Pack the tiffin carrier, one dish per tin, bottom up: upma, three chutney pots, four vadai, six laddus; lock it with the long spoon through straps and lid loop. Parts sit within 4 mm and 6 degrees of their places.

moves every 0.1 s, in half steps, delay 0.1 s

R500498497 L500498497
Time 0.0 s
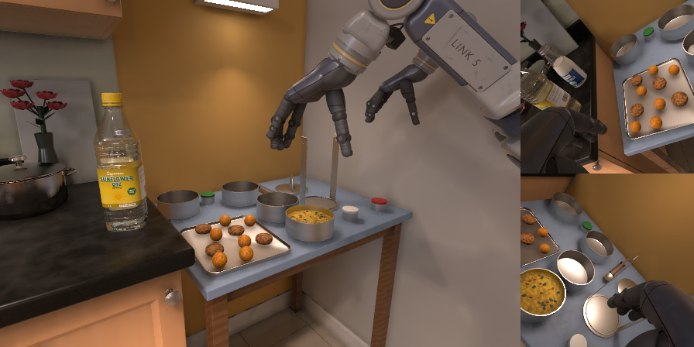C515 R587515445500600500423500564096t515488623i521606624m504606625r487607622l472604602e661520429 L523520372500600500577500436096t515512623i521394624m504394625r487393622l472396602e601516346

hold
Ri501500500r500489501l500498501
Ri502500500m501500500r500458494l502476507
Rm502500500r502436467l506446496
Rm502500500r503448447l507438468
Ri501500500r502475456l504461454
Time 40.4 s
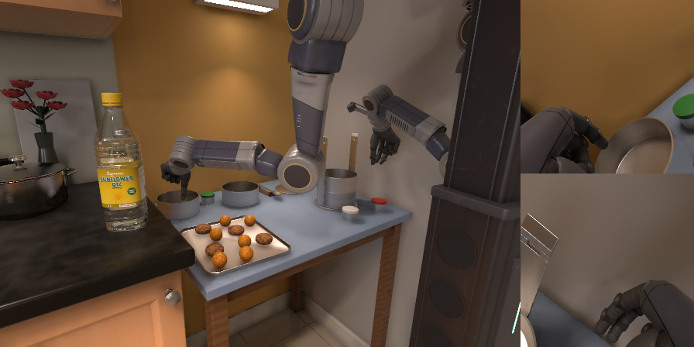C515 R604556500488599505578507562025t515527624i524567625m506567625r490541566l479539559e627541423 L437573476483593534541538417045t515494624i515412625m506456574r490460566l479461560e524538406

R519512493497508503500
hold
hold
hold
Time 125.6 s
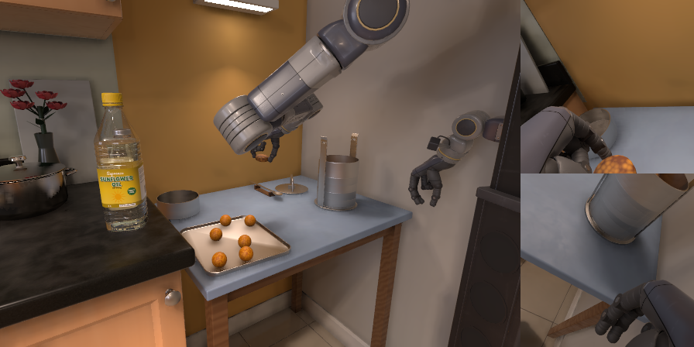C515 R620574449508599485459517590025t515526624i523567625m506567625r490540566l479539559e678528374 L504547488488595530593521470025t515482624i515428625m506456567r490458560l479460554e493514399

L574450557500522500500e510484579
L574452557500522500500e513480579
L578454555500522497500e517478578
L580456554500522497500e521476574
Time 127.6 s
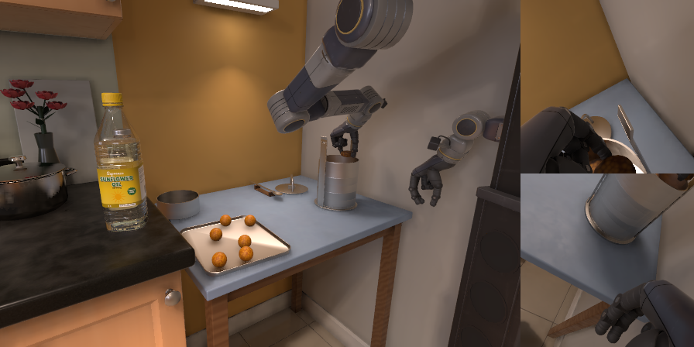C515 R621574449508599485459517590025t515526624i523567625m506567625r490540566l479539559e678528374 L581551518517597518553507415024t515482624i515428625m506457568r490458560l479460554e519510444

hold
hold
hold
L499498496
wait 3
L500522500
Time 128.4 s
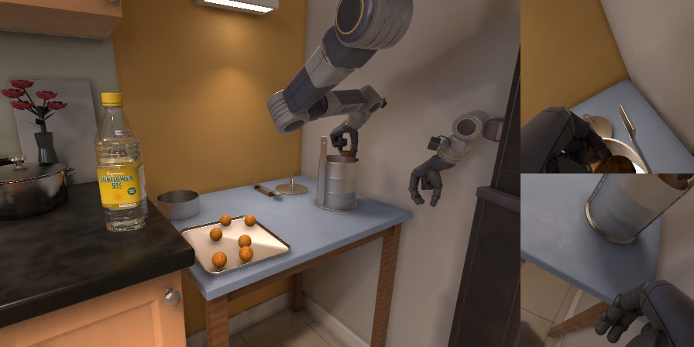C515 R621574449508599485459517590025t515526624i523567625m506567625r490540566l479539559e678528374 L581551517517597518553507415024t515482624i515428625m506457568r490458560l479460554e519510444

L500546500
L500554500
L500550500e506512492
L500540497
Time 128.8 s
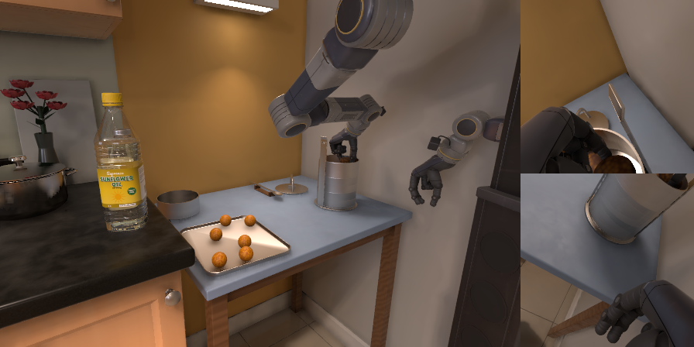C515 R621574449508599485459517590025t515526624i523567625m506567625r490540566l479539559e678528374 L581559518517597518553507415024t515482624i515428625m506457568r490458560l479460554e520513442

L500526497
hold
hold
hold
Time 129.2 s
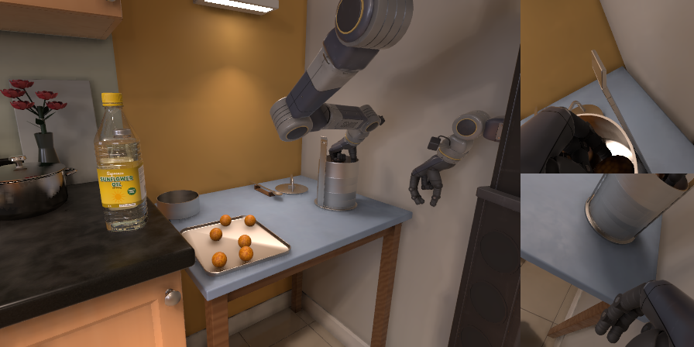C515 R621574449508599485459517590025t515526624i523567625m506567625r490540566l479539559e678528374 L581565518517597518553507415024t515481624i515428625m506457568r490458560l479460554e521515441

hold
hold
hold
L500500497
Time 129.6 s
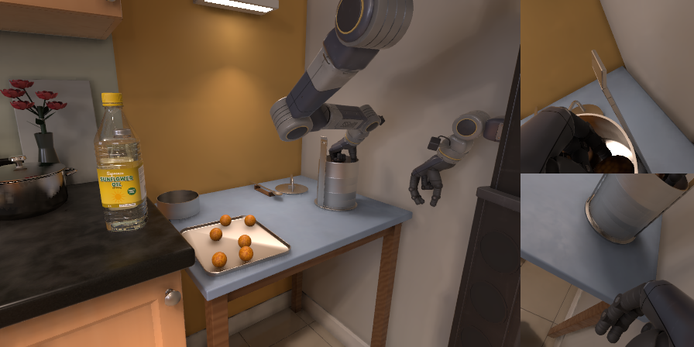C515 R621574449508599485459517589025t515526624i523567625m506567625r490540566l479539559e678528374 L581565518517597518553507415024t515481624i515428625m506457568r490458560l479460554e521515441

hold
hold
hold
hold
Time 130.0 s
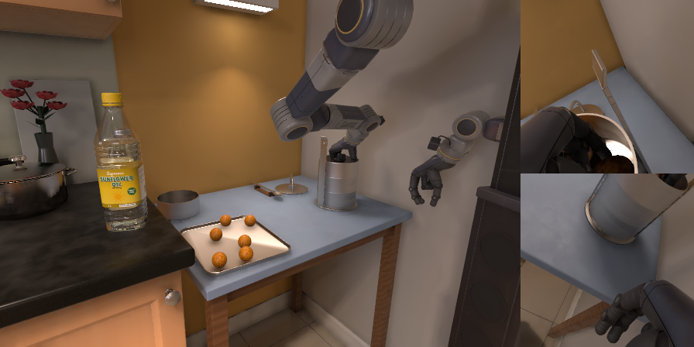C515 R621574449508599485459517590025t515526624i523567625m506567625r490540566l479539559e678528374 L581565518517597518553507415024t515481624i515428625m506457568r490458560l479460554e521515441

Lt500497500i500503500
L500498500t500499500i500501500
Lt500501500i500499500
L501494499t500503500i500498500
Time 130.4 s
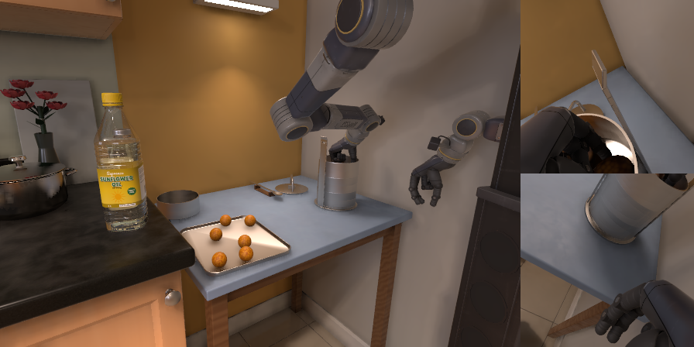C515 R621574449508599485459517590025t515526624i523567625m506567625r490540566l479539559e678528374 L581565518517597518553507415025t515482624i515427625m506457568r490458560l479460554e521515441

L500474497t500504500i500496500
L500450497t500506500i500493500m500500501r500500501l500500501
L499434499t500508500i500489500m500500503r500500502l500501502e491476517
L494426497500498503500m500500505l500501504e488470520
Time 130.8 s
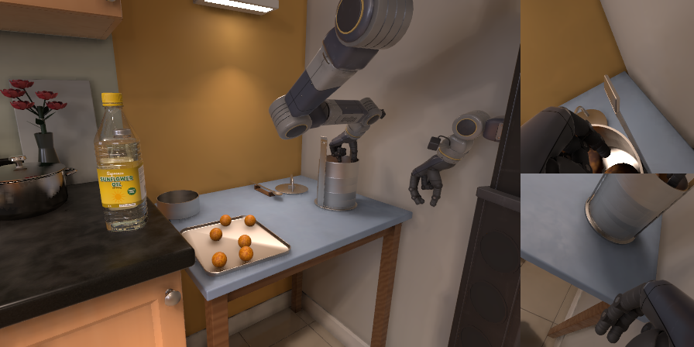C515 R621574449508599485459517590025t515526624i523567625m506567625r490540566l479539559e678528374 L581558518517597518553507415033t515487624i515422625m506457569r490458561l479460555e520514442

L476416492501496507500r500500502e484468518
L459408487501494513500m500500503r499500502e477464514
L439410483501492516500l500500502e469462508
L428418480501492516500r500500502e462466498
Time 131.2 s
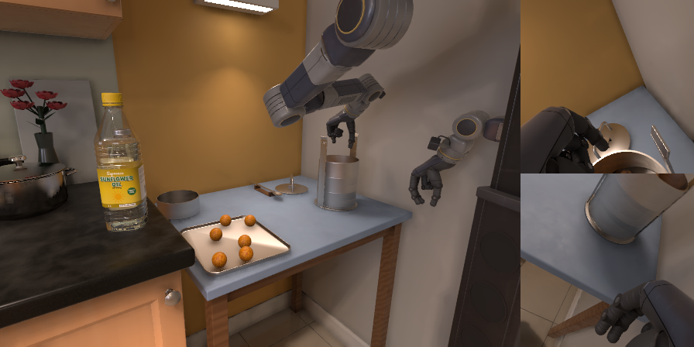C515 R621574449507599485459517589025t515526624i523567625m506567625r490540566l479539559e678528374 L574539516510597520555511417041t515492624i515415625m506457573r490458563l479461558e517507446

L418430476501492516500e454470486
L411444471501492516500r500501501e447474476
L404466464501494516500r500501501e443484461
L403488457500494514500e442496445
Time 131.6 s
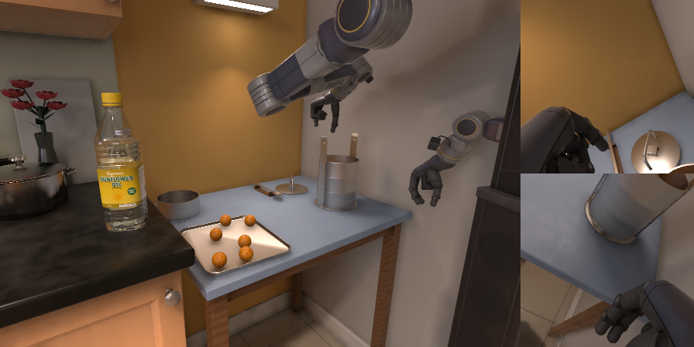C515 R621574449508599485459517589025t515526624i523567625m506567625r490540566l479539559e678528374 L555526511498598522558519421041t515492624i515415625m506457574r490459565l478461560e507500443

L406508449500492514500r500501501e445504434
L418522443500492514500e452510430
L439524451500494511500e466508441
L460518467498496507500
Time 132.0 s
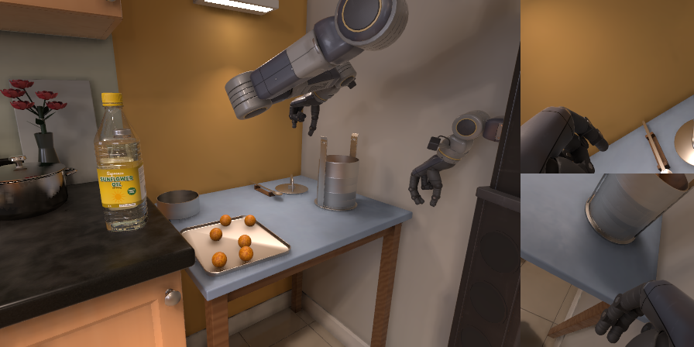C515 R620574449508599485459517589025t515526624i523567625m506567625r490540566l479539559e678528374 L535528500486597521560525424041t515492624i515415625m506457574r490460566l478461560e494500429

L481510483
hold
hold
hold
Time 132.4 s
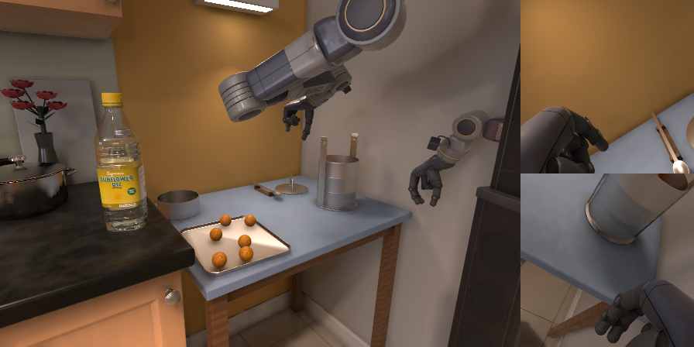C515 R620574449508599485459517590025t515526624i523567625m506567625r490540566l479539559e678528374 L531530497484597520560526425041t515492624i515415625m506457574r490460566l478461560e491501423

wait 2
Li501499500m500500501
Lt500505501i502494501m499499512
Lt500512501i505486501m498487534
Lt500517499i506483499m499456547
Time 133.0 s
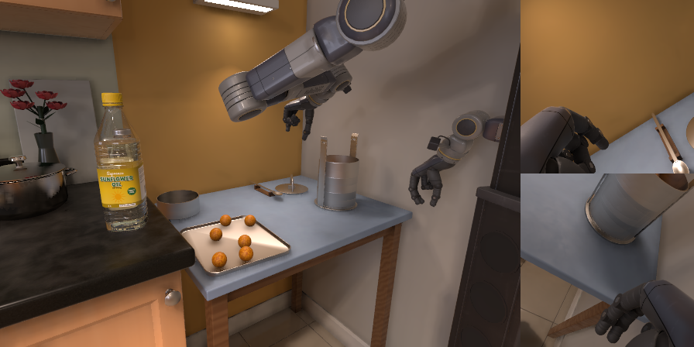C515 R621574449508599485459517590025t515526624i523567625m506567625r490540566l479539559e678528374 L531530497484597520560526425046t515495625i516411626m506457581r490460566l478461560e491501423

Lt500515498i507487498m501442538
Lm502451518
Lm502473502
hold
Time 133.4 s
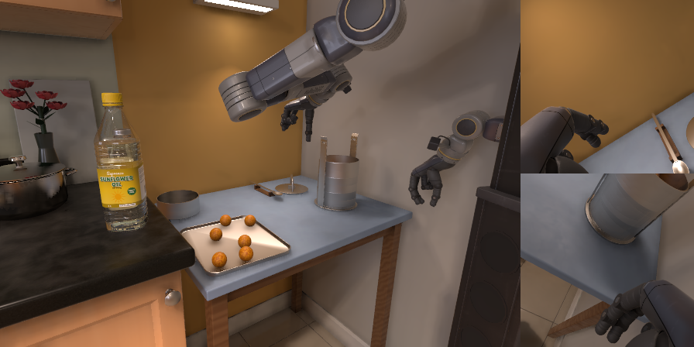C515 R621574449508599485459517590025t515526624i523567625m506567625r490540566l479539559e678528374 L531530497484597520560526425096t515512623i523395625m506399626r490460566l478461560e491501423

hold
L477502497497498497500t500492501i500510501m500509500
L452504493493496496500t500489501i500514501m500513500
L432506493490494493500t500485501i500513500m500512500e477492453
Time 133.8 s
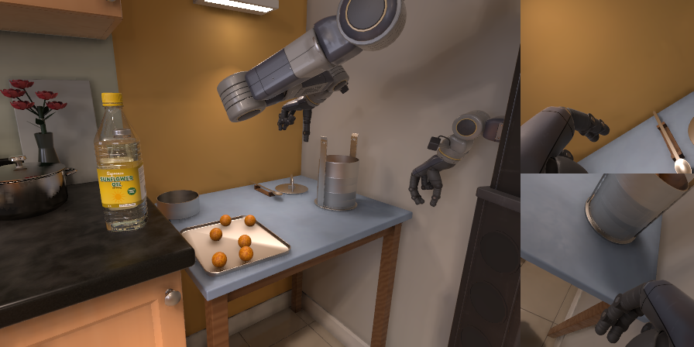C515 R621574449508599485459517589025t515526624i523567625m506567625r490540566l479539559e678528374 L528530497485597518562524425093t515508624i524401626m506399625r490460566l478461560e490501421

L421510493489494491500t500487500i500511500m500512500e474490447
L414514491487492490500t500487500i500512500m500512500e477492444
L414516489487492490500t500487500i500512500m500512500e483496447
L414516489492492491500t500487500i500511500m500512500e485496450
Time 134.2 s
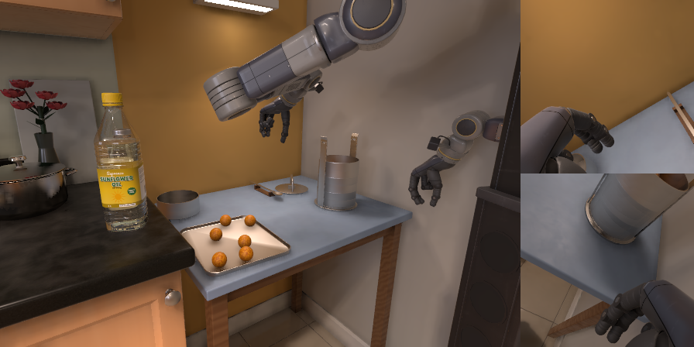C515 R620574449508599485459517590025t515526624i523567625m506567625r490540566l479539559e678528374 L510533495491599509567512426061t515491624i524417626m506415625r490460566l478461560e485500410

L414520489493492493500t500489500i500512500m500512500e488496453
L413522487494494494500t500491500i500511500m500512500e492496457
L415526487496494496500t500491500i500506500m500505500e496500462
L417530486499492499500t500498500i500504500m500505500e499504465
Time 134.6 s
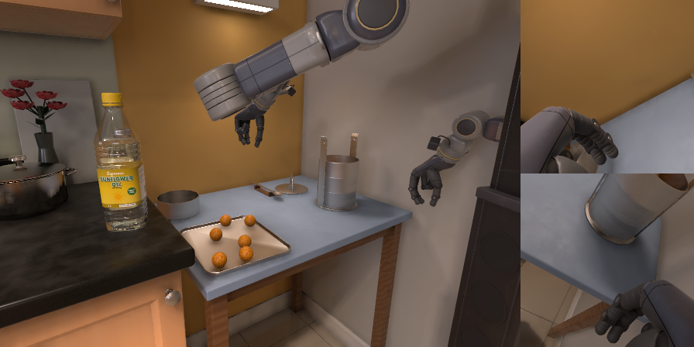C515 R620574449508599485459517590025t515526624i523567625m506567625r490540566l479539559e678528374 L491538492497600503571504430033t515478624i524431626m506429625r490460566l478461560e483499400

L418532484500492500500t500497500m500503500e502506468
L423536483503492503500t500497499i500503499m500503499e503510469
L424538482504492507500t501485496i499508498m500507498r500500498l501500498
L427542482507492510500t500497500i500502500m500502500r500500499l501500500
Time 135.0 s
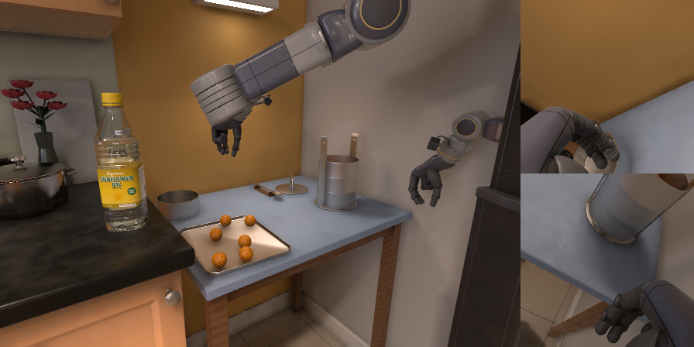C515 R620574449508599485459517590025t515526624i523567625m506567625r490540566l479539559e678528374 L473546489496600503575505434025t515474624i524434625m506433625r490460566l478461560e483500393

L431546480510492510500t501491498i499504499m500505499r500500498l500500498
L432552479510492513500t500507502i501495501m500497501r500500501l500500501e517526472
L435556479511492514500e519526476
L444560482512494516500
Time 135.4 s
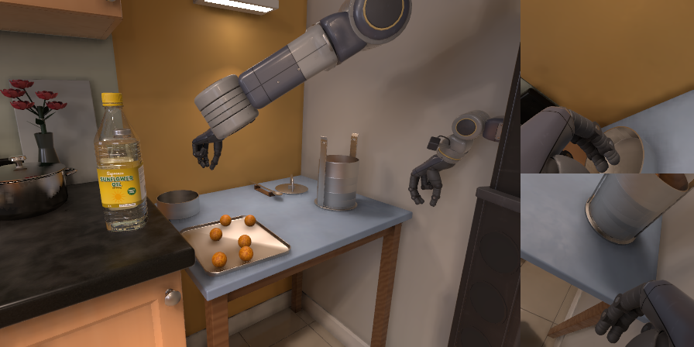C515 R620574449508599485459517590025t515526624i523567625m506567625r490540566l479539559e678528374 L456557486487599509578515439018t516468623i523436625m506436624r490460565l479461559e486505386

L452564482514494517500
L461566485514492517500
L472564488511492517500e542550501
L486554491510494516500e538542505
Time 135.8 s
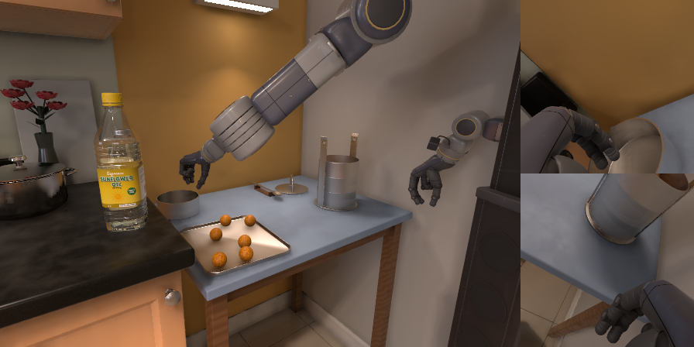C515 R620574449508599485459517590025t515526624i523567625m506567625r490540566l479539559e678528374 L445572483475595517578530445025t515473624i524433625m506433625r490460566l479461560e493515383

L496540496508496511500
L501520499
hold
L501498499
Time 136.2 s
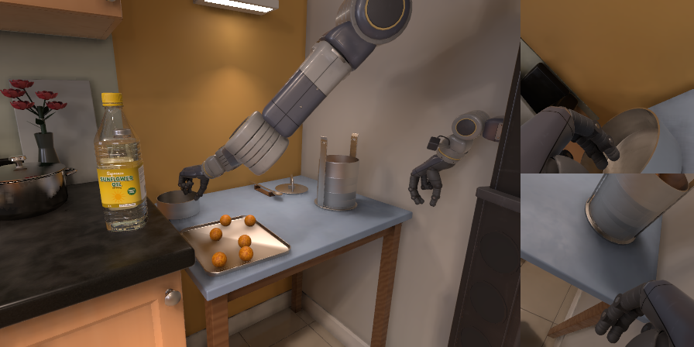C515 R620574449508599485459517590025t515526624i523567625m506567625r490540566l479539559e678528374 L444580482469593521577537449025t515473624i524433625m506433625r490460566l479461560e500522384

hold
L503500497t500495500i500504500m500504500
L504516496i500505500
L504532496t500495500i500505500m500504500
L504532496501502501500t500496500i500505500m500504500
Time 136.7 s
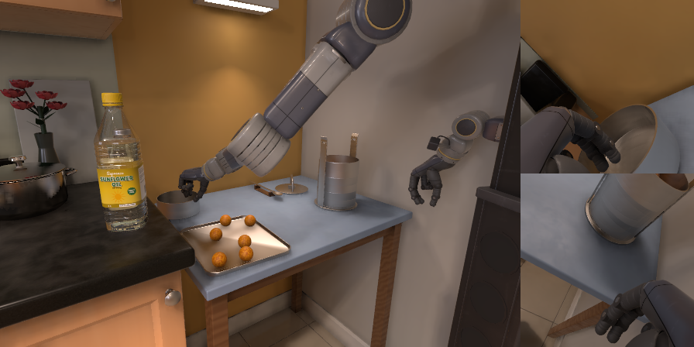C515 R620574449508599485459517590025t515526624i523567625m506567625r490540566l479539559e678528374 L444582482469593520577537449018t515469624i524437625m506437625r490460566l479461560e501522384

L503522497t500496500i500505500m500504500
L500510497t500496500i500505500m500505500
L501502499t499496500i500505500m500505500
Lt499496500i500505500m500505500
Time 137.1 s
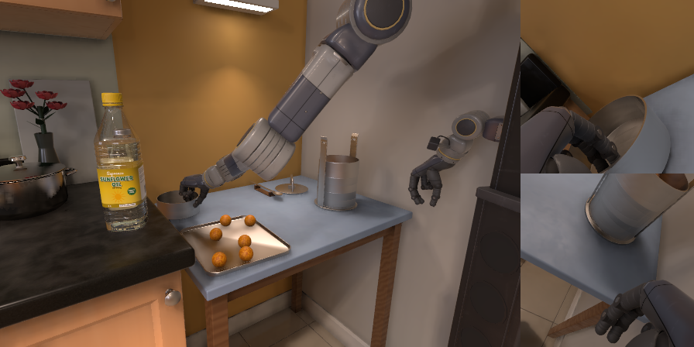C515 R620574449508599485459517590025t515526624i523567625m506567625r490540566l479539559e678528374 L444587482468592521577538448008t516465624i524443626m506442625r490460566l479461560e503525386

Lt500496500i500506500m500505500
Lt500495500m500505500
Lt501491497i498506498m500504498
Lt504470485i495515492m499513492r500500498l500500498
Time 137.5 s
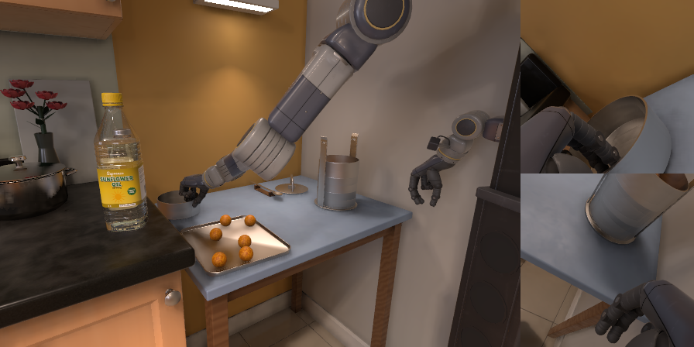C515 R620574449508599485459517590025t515526624i523567625m506567625r490540566l479539559e678528374 L444587482468592521577538448001t515462625i525446626m507446626r490460566l479461560e503525386

Lt508454469i493524486m498521485r500500497
Lt509451463i493527484m497524483l501500497
L501494499t509453465i494528484m496525483r500500497
L503482497m497526482r500500497l501499497
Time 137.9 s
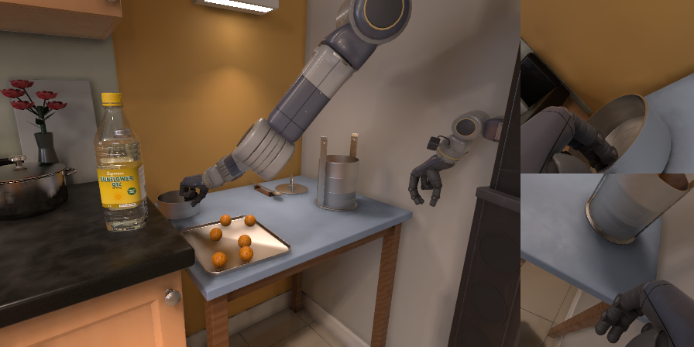C515 R620574449508599485459517589025t515526624i523567625m506567625r490540566l479539559e678528374 L444587482469593521577538448000t514458623i524447625m506446625r490460563l479461557e503525386

L504466499t510454466
L508446500r500500497l500500498e485484484
L521428502l500500498e481480480
L545420506500506500500r500499497l500500498e485482473
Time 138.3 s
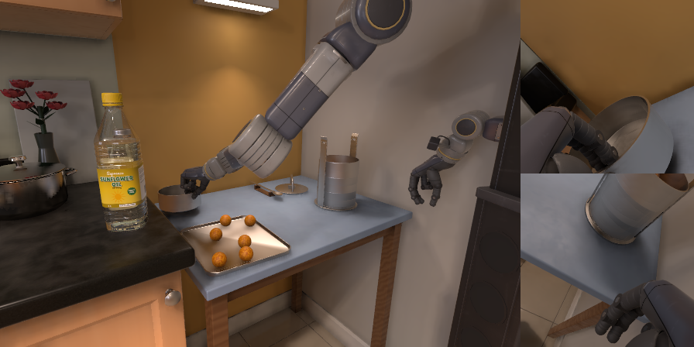C515 R620574449508599485459517590025t515526624i523567625m506567625r490540566l479539559e678528374 L445578482468593521577538448000t514458623i524447625m507446625r490460560l479460554e501523384

L569422511500514500500e489486472
L585432513501518501500r500499498l500499498e496490476
L595446514501520501500e500496483
L599452516501520501500e504500490
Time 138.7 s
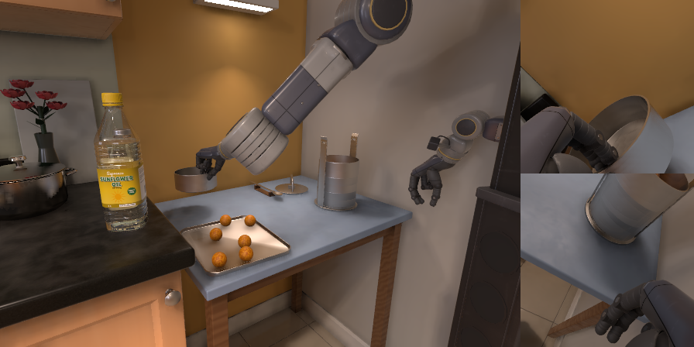C515 R620574449508599485459517589025t515526624i523567625m506567625r490540566l479539559e678528374 L461563485471592525571538441000t514458623i524447625m507446625r490459557l478459552e499520378

L602454513500518500500m497527481r499499499l500499499e503502494
L600454509500518500500e500500497
L600452506501518499500e499498499
L596446502503518500500r500498499e497496503
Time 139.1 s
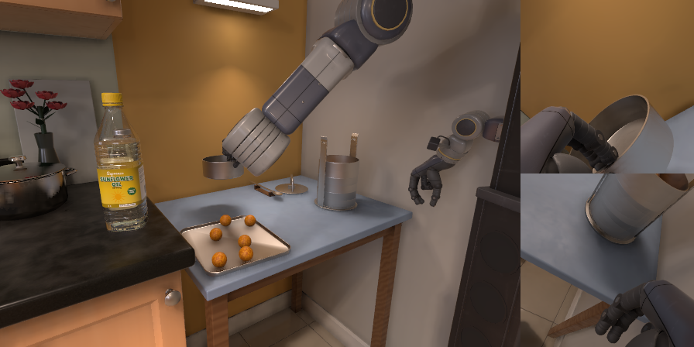C515 R620574449508599485459517589025t515526624i523567625m506567625r490540566l479539559e678528374 L483554488474592528562538431000t514458623i524447625m507446625r490458556l478458551e500520376

L596444499501518501500e496498507
L596442496501518501500e494498514
L595440495500518500500
L592440492500518500500
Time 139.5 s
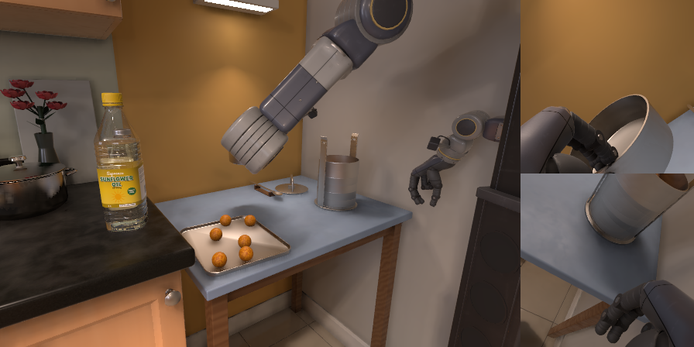C515 R620574449508599485459517589025t515526624i523567625m506567625r490540566l479539559e678528374 L504541488478592533552539424000t514458623i524447625m507446625r490457555l478458551e499519378

L589440492500518500500
L591438490501518501500t511455467m497527480e494502545
L594440490501520501500e496502559
L593442493501518499500e503506572
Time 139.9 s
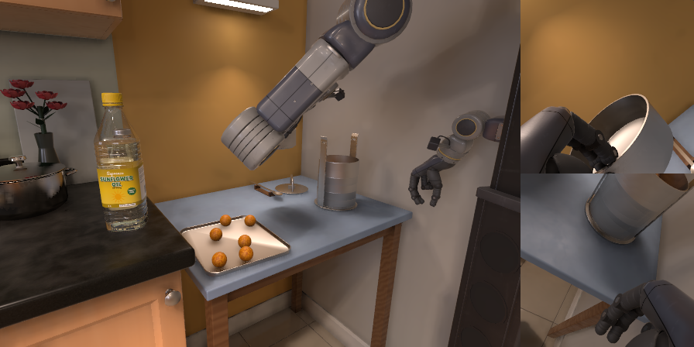C515 R620574449508599485459517590025t515526624i523567625m506567625r490540566l479539559e678528374 L524528486482592535540540418000t514458623i524447625m507446625r490457555l478458551e498520386

L596446496501518499500e511506586
L599452499501518501500e518502599
L602460502501518501500e528498607
L604472510501518501500e538496605
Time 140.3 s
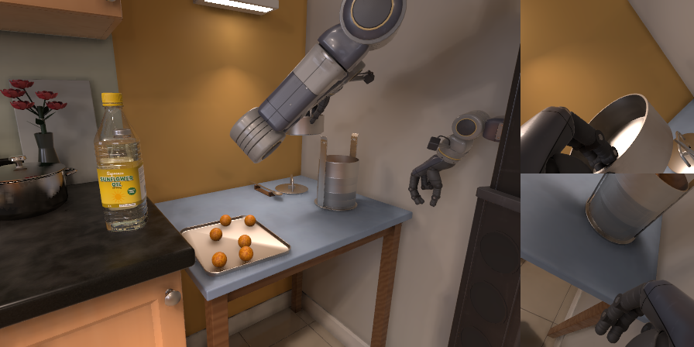C515 R620574449508599485459517590025t515526624i523567625m506567625r490540566l479539559e678528374 L545517486487592538529540413000t514458623i524447625m507446625r490457555l478458551e500521405

L606488518500518500500e543494597
L603506526500514500500e547496583
L596518530503510500500e550498566
L574518525503506500500e543498547
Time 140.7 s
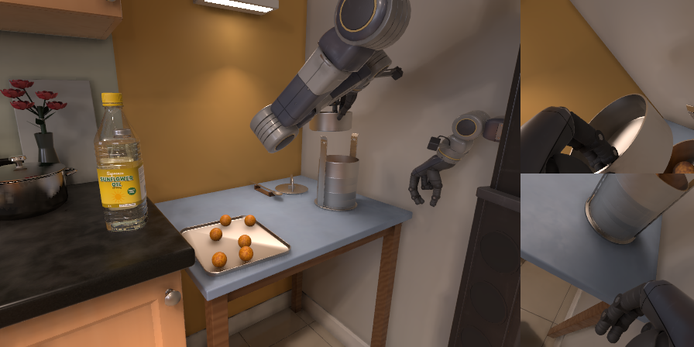C515 R621574449508599485459517590025t515526624i523567625m506567625r490540566l479539559e678528374 L567517491492592539519540410000t514458623i524447625m507446625r490457555l478458551e509519426

L551512515
L525506506
hold
hold
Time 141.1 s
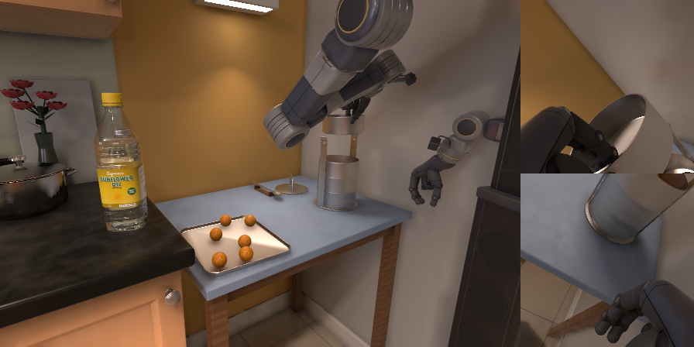C515 R621574449508599485459517589025t515526624i523567625m506567625r490540566l479539559e678528374 L577519494492592539517540410000t514458623i524447625m507446625r490457555l478458551e517519434

hold
L496508501503500503500t511455468i492528483m497528479
L494518503503500506500
L496528501
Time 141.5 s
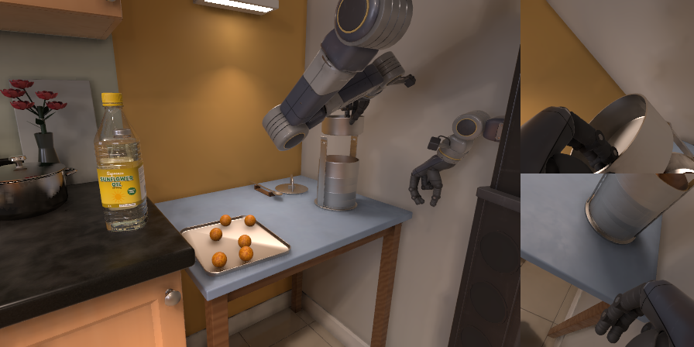C515 R621574449508599485459517589025t515526624i523567625m506567625r490540566l479539559e678528374 L576521495491591540516541410000t514458623i524447625m507446625r490457555l478458551e517519433

L499536499
L500550497499500499500e489514472
L499562499494500497500e489514469
L499562499494500497500e492514469
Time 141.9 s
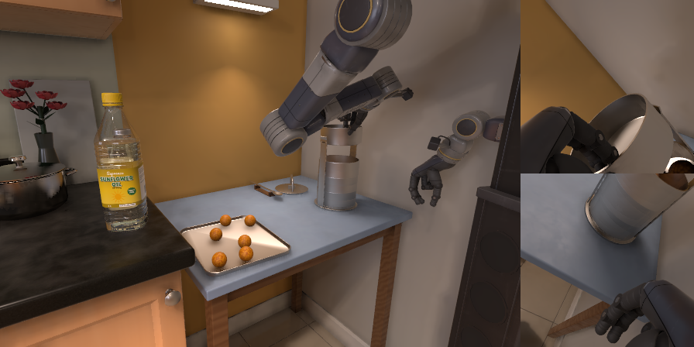C515 R621574449508599485459517590025t515526624i523567625m506567625r490540566l479539559e678528374 L576531495491592539516540410000t514458623i524447625m506446625r490457555l478458551e515522428

L500556497496500496500e495512472
L500540497
L500522497499500499500
L499510501501500501500
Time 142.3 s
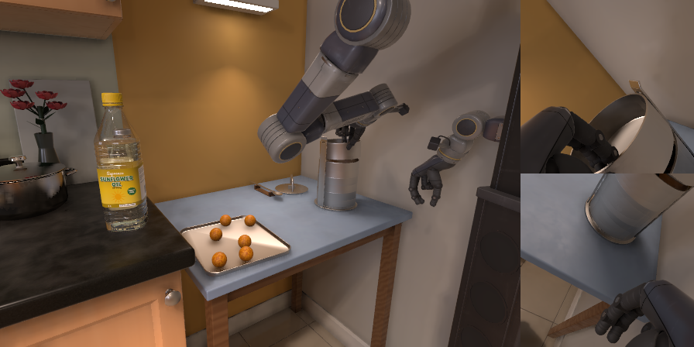C515 R621574449508599485459517590025t515526624i523567625m506567625r490540566l479539559e678528374 L576542495493593536517537409000t514458623i524447625m506446625r490457555l478458551e514525422

L497508503
L500508500t512456468m497528478
L503510494
L503508494
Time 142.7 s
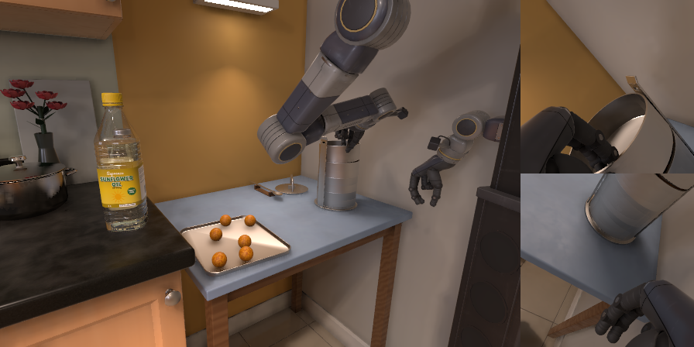C515 R621574449508599485459517589025t515526624i523567625m506567625r490540566l479539559e678528374 L575544495492593537517537409000t514458623i524447625m506446625r490457555l478458551e513525421

L501502496500500500500
hold
hold
hold
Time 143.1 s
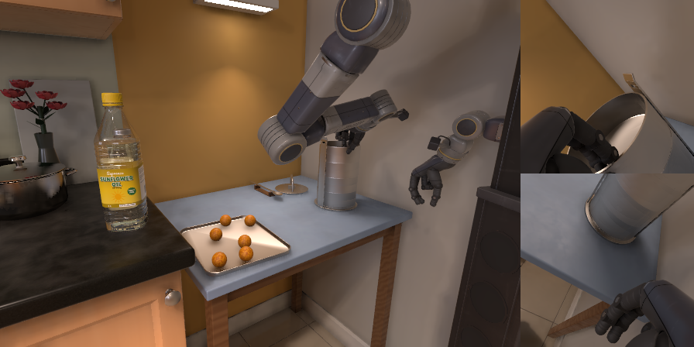C515 R621574449508599485459517590025t515526624i523567625m506567625r490540566l479539559e678528374 L576545495492593536517537409000t514458623i524447625m506446625r490457555l478458551e514525421

hold
hold
hold
hold
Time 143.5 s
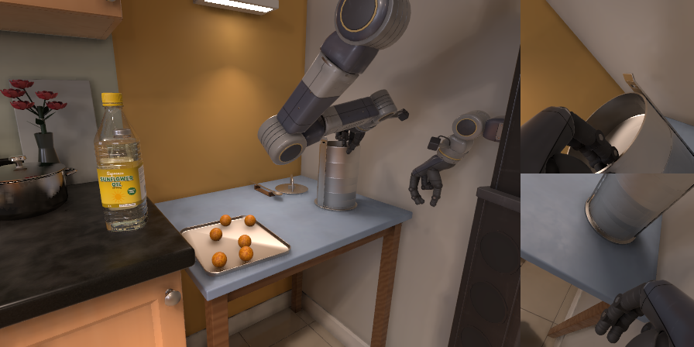C515 R621574449508599485459517590025t515526624i523567625m506567625r490540566l479539559e678528374 L576545495492593536517537409000t514458623i524447625m506446625r490457555l478458551e514525421

L499498499t507472486i495517492m498517490
Lt501497499i500502499m500502499
Lt500501500i499499500m500499500
Lt500502500i499497500m499498500
Lt500503500i500497500m499497500
